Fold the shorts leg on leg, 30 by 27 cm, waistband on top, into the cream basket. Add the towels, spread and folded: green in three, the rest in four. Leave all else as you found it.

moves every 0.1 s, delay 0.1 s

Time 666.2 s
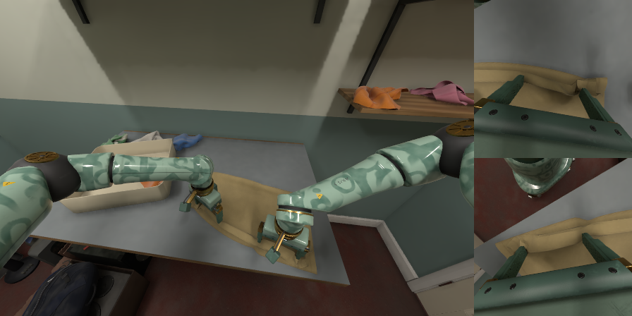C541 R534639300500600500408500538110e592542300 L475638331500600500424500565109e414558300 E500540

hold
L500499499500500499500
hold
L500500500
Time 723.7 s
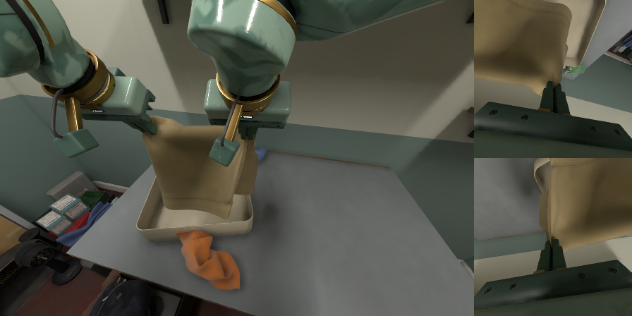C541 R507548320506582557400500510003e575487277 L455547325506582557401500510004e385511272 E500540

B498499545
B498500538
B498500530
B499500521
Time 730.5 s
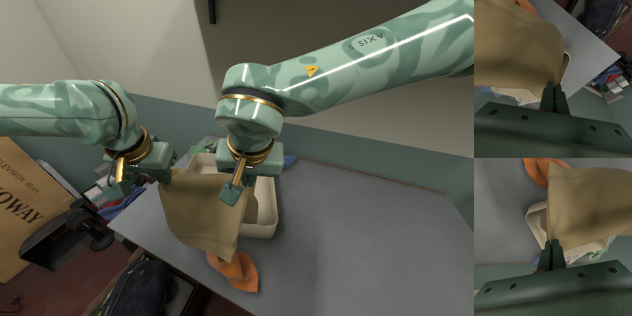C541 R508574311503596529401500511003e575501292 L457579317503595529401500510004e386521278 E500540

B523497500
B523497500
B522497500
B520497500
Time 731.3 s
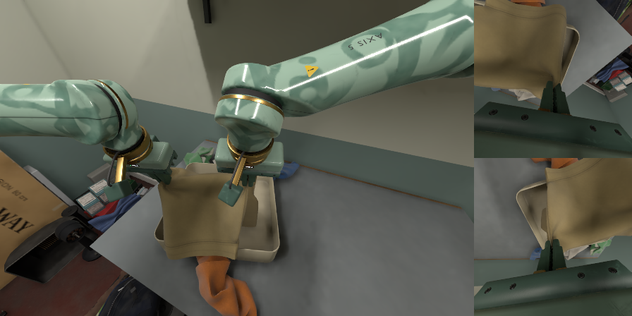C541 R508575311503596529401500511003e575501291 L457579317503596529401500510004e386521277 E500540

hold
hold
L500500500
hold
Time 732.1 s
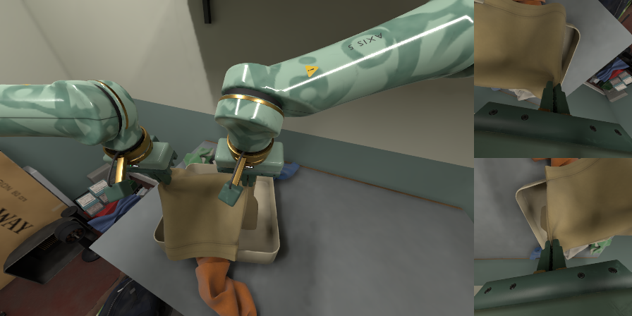C541 R508574311503596529401500511003e575501291 L457579317503596529401500510004e386521278 E500540

hold
hold
hold
hold
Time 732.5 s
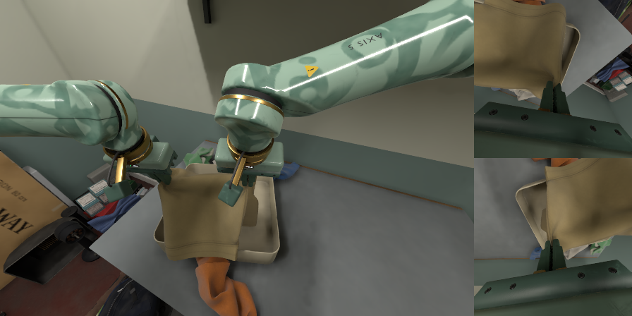C541 R508575311503596529401500511003e575501291 L457579317503596529401500510004e386521278 E500540

hold
hold
hold
hold
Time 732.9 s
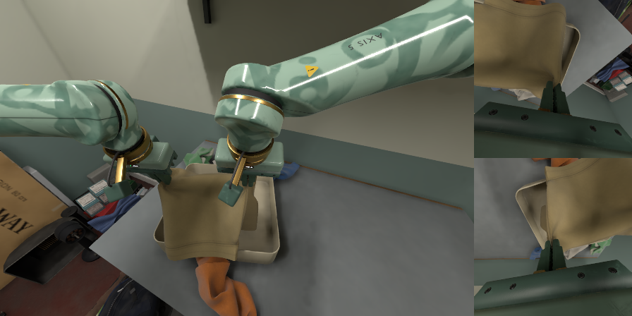C541 R508575311503596529401500511003e575501291 L457579317503596529401500510004e386521278 E500540

hold
hold
hold
hold
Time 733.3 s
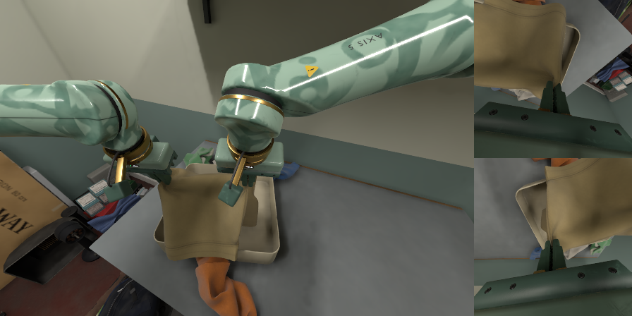C541 R508575311503596529401500511003e575501291 L457579317503596529401500510004e386521278 E500540

hold
hold
hold
hold
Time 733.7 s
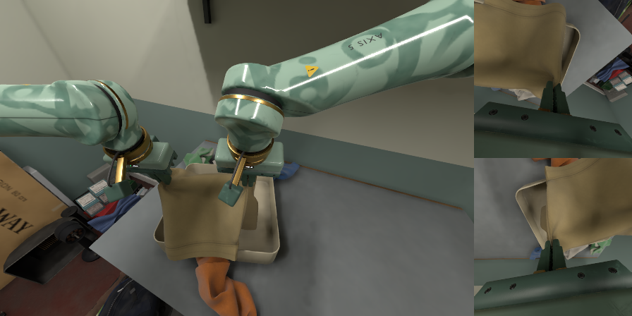C541 R508575311503596529401500511003e575501291 L457579317503596529401500510004e386521278 E500540

hold
hold
R500499497498500500500 L500499497498500500500
R500498494496500500500 L500498495496500501500
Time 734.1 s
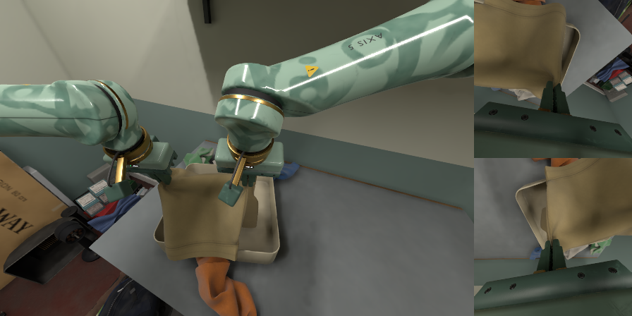C541 R508575311503596529401500511003e575501291 L457579317503596529401500510004e386521278 E500540

R499496492495500501500 L499497492495500501500
R499496490493500501500 L499497489493500501500
R499497488492500501500 L499497488492500501500
R499498487492500501500 L499498488492500501500
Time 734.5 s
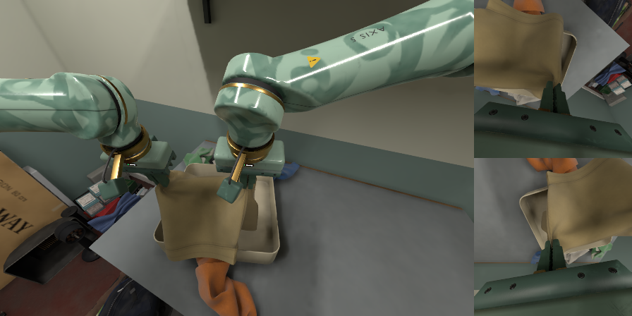C541 R507573308502598522401500511003e576501292 L456578314502598522401500511004e386519278 E500540

R499499485492500501500 L499499485492500501500
R498500483492500501500 L498500483493500501500
R498501482493500501500 L498501482493500501500
R498501483493500501500 L498502483492500501500
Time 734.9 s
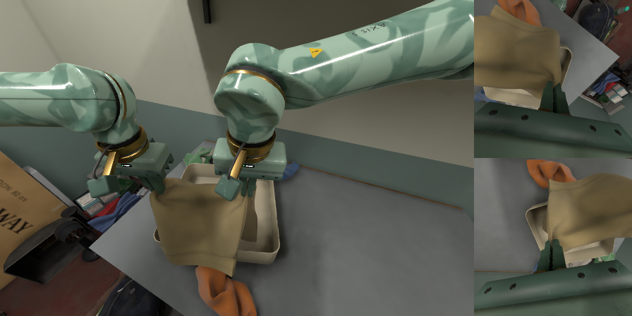C541 R507573303501599511401500511003e577503292 L456578309501599512401500511004e387518277 E500540

R498502488494499500500 L498503489493500501500
R499504495495499500500 L499504496495500501500
R500509502 L500508502
R502513507 L501512507
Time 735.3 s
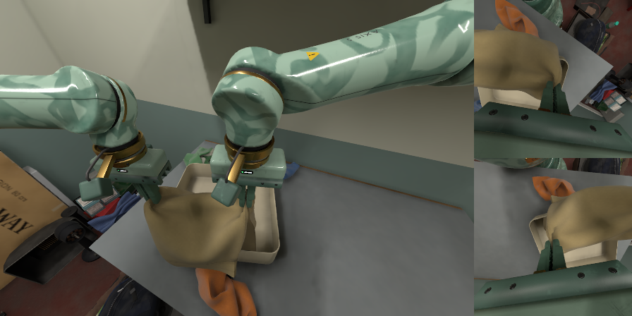C541 R506575297500600501401500510003e576505294 L455580303500600501401500511004e387518277 E500540

R502513510 L502512510
R502511511 L501510510
R501509511 L501508510
R501508511 L501508511
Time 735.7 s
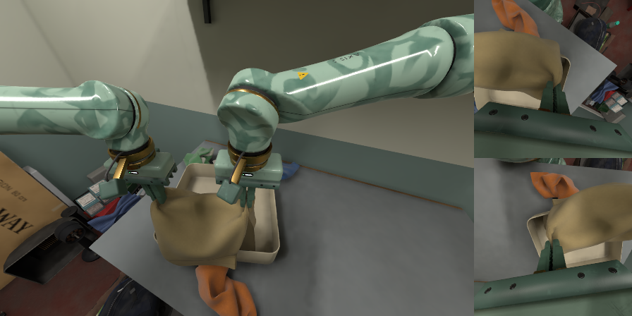C541 R507580301500600500401500510003e577509296 L455584306500600500401500511004e388521280 E500540

R502508512 L502507513
R502507514 L502506514
R502506514 L501505514
R502505514 L501505514
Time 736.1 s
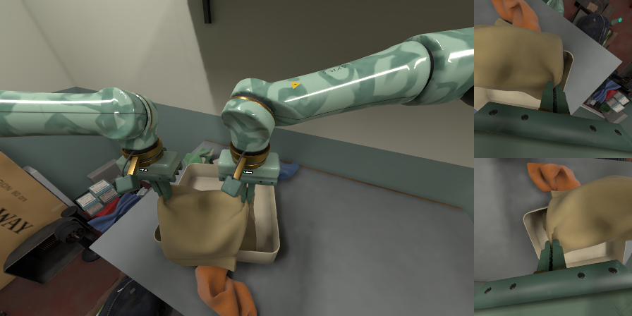C541 R507584306500600500401500510003e576512297 L456588312500600500401500511004e390523283 E500540

R501503511 L501503511
R501501507 L501501507
R501500503 L500500503
L500499501
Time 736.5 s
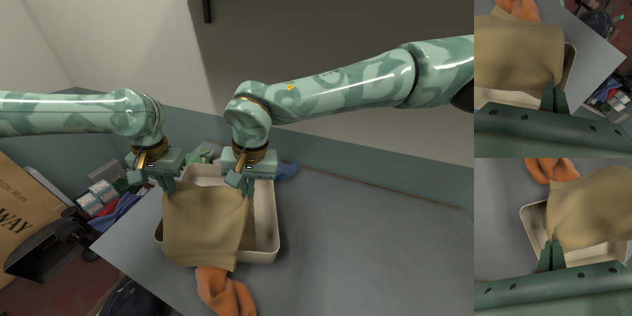C541 R508586311500600500401500511003e576513298 L456590317500600500401500511004e392525285 E500540

R500499500
hold
hold
hold
hold
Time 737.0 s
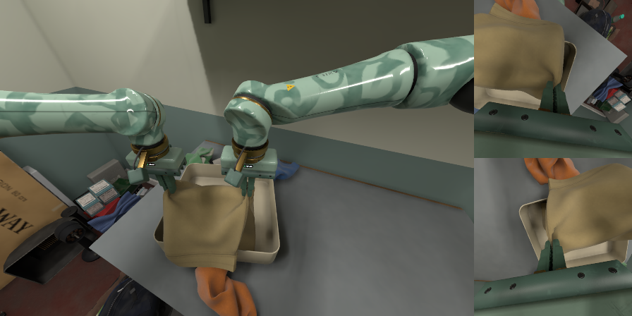C541 R508586312500600500401500511003e576513298 L456590318500600500401500511004e392525285 E500540

hold
R500500500 L500500500
R501502503 L501502503
R501505508 L501505508
R502508514501500500500 L502507513501500500500
R502510517 L502509517
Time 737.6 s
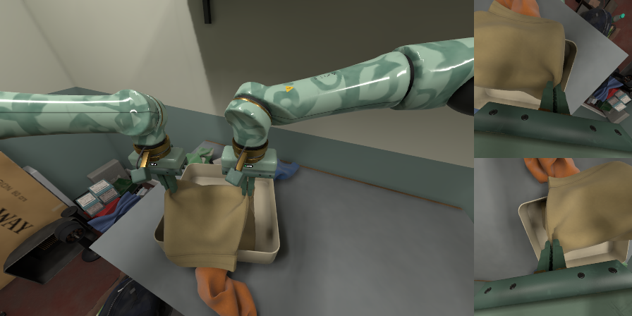C541 R508587314500600500401500511003e576514299 L457591320500600500401500511004e393525286 E500540

R502511517502500500500 L502510518502500499500
R502512517 L502510517
R502512517502500500500 L502511517502500500500
R503511518 L502511517502499500500
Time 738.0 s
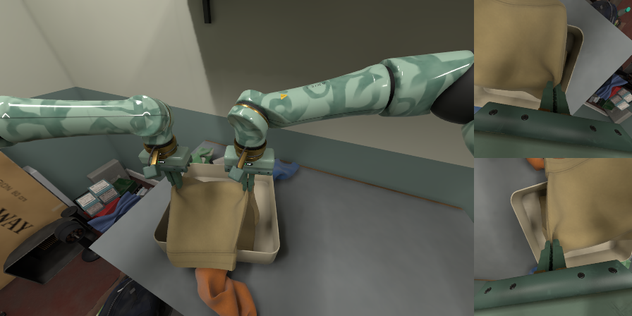C541 R509592322500600502401500511003e575518300 L458596327501600502401500511004e396529289 E500540

R503512518502500500500 L502511517502499500500
R502512517 L502511516502500500500
R502512516502500500500 L502511517
R502512516502500500500 L502511517502500500500
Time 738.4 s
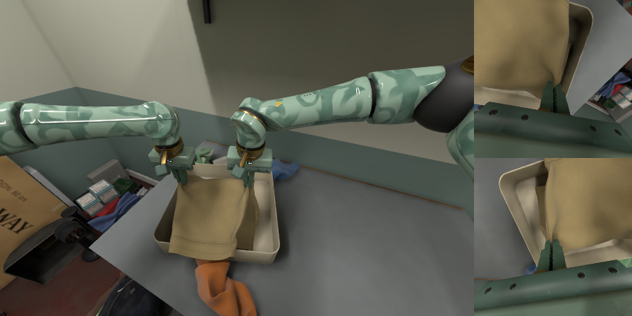C541 R510597329500600503401500511003e573522302 L458600334500600503401500511004e399533293 E500540

R502513517502500500500 L502511517
R502513516502500500500 L502511516502500499500
R502513516502500500500 L501511516503500499500
R502513516503500500500 L501512515
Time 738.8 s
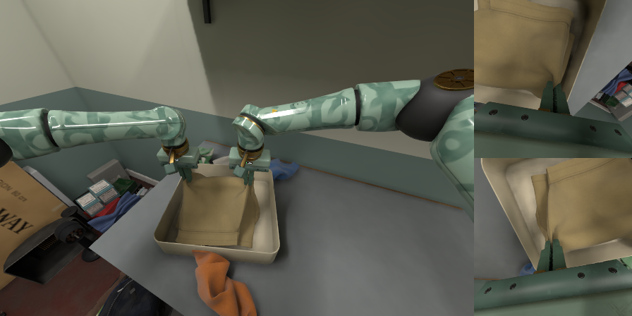C541 R510603336500600505401500511003e571526303 L459606342501600505401500511004e402537295 E500540

R502513516 L501512515502500500500
R502513516502500500500 L502512516503499500500
R501514515502500500500 L502512516
R502514515503500499500 L501512516502500500500
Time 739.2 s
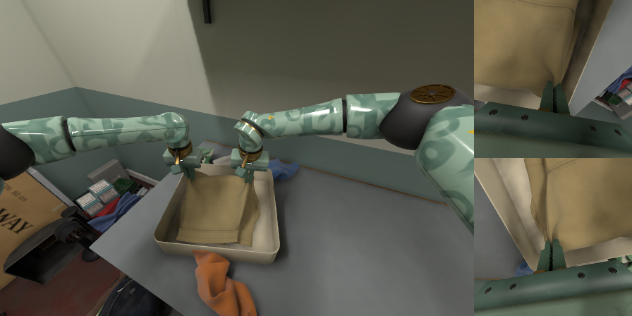C541 R511610343501600508401500511003e569531305 L460611349501600508401500511004e406542298 E500540

R502514515 L502513515503500500500
R502514515502500500500 L502513515
R502514516503500500500 L501513515502500500500
R502514516503500500500 L502512516503500500500
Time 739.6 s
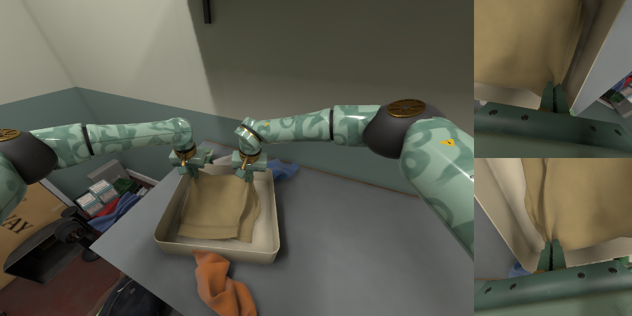C541 R512617351501599511401500511003e566536306 L461618357501599511401500511004e411546300 E500540

R502513515503499500500 L502513515503500500500
R502514515503499500500 L501513515503500500500
R502514515503500500500 L502513515503500500500
R502514514 L502513514503499499500
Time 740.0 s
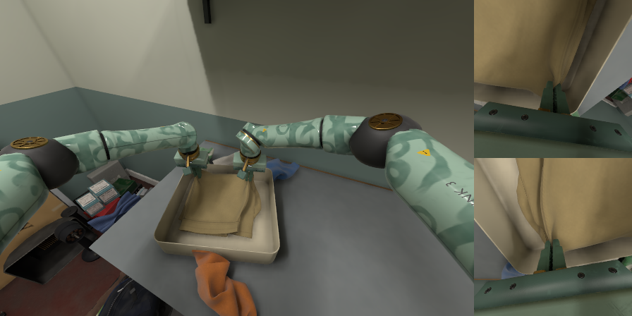C541 R513624358501599514401500511003e563542306 L462624364502599514401500511004e415551302 E500540

R501510511502500500500 L501510511
R501506508 L500507507
L501502503
R500500500501500500500
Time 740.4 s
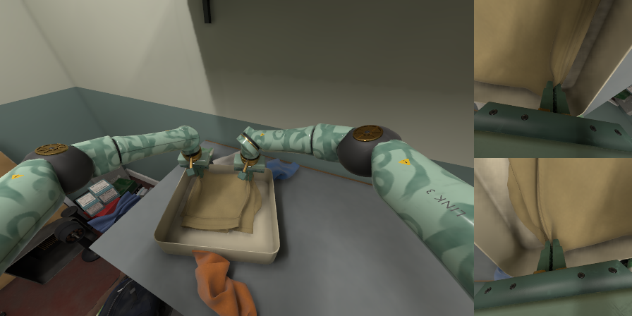C541 R513629363501599516401500511003e560547306 L462629369502599517401501511004e420555302 E500540

L500499500501500500500
hold
hold
R500493496 L500494495
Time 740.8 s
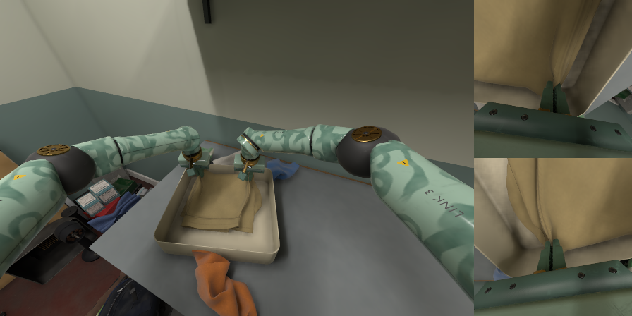C541 R513629363501599517401499511003e560547306 L462629369502598517401500511004e420555302 E500540

R499486491 L499487491
R499479486 L498480487
R499475483500500499500 L498476483
R499474482 L498475482499500501500
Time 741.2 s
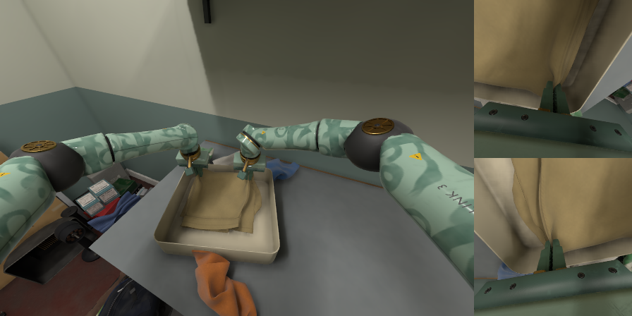C541 R513625361501598518401499511003e563542306 L462625367502598518401500511004e415552301 E500540

R498474482 L498475481
R498473482 L499474481
R498473482 L498474482e488478494
R498473481 L498474482500500500500e487481493
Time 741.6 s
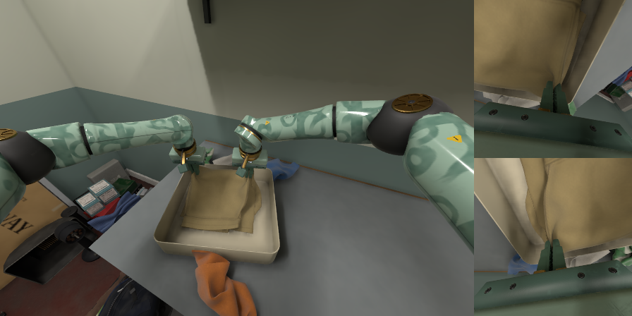C541 R512614353502598518401500511003e567532305 L461615359502598518401500511004e408545299 E500540

R498473482 L498474482e487483492
R499473482500500499500 L498474482500500500500
R498473482501500499500 L499473482501500500500
R498474481501500500500 L499474481
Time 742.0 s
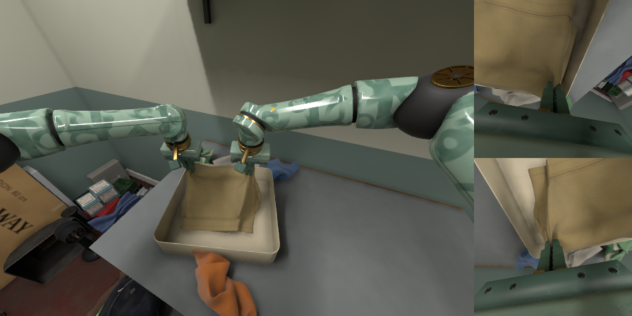C541 R511602346502598518401500511003e570523303 L460604351502598518401500511004e403537295 E500540

R498473482 L498474481
R498473482 L498474481500500500500
R498474481501500500500 L498475482
R498474480 L498475481501500500500
